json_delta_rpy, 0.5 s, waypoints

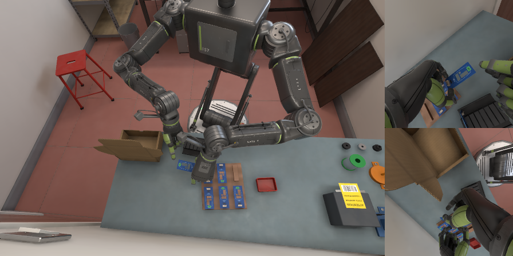R 552 38 144, 68 53 -51, -34 -39 -86, 5, tips 15 33 124, 16 60 125, 6 44 75, -10 40 66, -22 39 59. L 546 137 103, -19 -26 -94, -95 -20 25, 19, tips 17 -23 106, 17 -69 108, 6 -44 68, -10 -41 61, -21 -40 55. Base. Camera 691 263 813, -37 -29 -88, -48 87 -8

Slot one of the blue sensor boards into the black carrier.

{"right": {"position": {"x": 0.1, "y": -0.1, "z": 0.3}, "rotation": {"roll": 0.3, "pitch": 0.4, "yaw": -0.3}, "thumb": {"thumb_x": -0.1, "thumb_y": -0.1, "thumb_z": 0.6}, "index": {"index_x": -0.4, "index_y": 0.9, "index_z": 0.3}, "middle": {"middle_x": -0.3, "middle_y": -0.1, "middle_z": 0.2}, "ring": {"ring_x": -0.3, "ring_y": 0.1, "ring_z": 0.4}, "little": {"little_x": 0.5, "little_y": 0.0, "little_z": 0.8}}, "left": {"position": {"x": 6.9, "y": -24.1, "z": 1.0}, "rotation": {"roll": -1.5, "pitch": 3.7, "yaw": 11.1}, "grip": 0.04, "thumb": {"thumb_x": -2.0, "thumb_y": -1.0, "thumb_z": -1.0}, "index": {"index_x": 1.0, "index_y": 6.0, "index_z": -3.0}, "middle": {"middle_x": 0.0, "middle_y": 0.0, "middle_z": 0.7}, "ring": {"ring_x": -0.1, "ring_y": -0.1, "ring_z": -0.3}, "little": {"little_x": 0.0, "little_y": 0.0, "little_z": -1.0}}, "base": {"forward": 0.5, "left": -0.3, "turn_left": 0.0}}
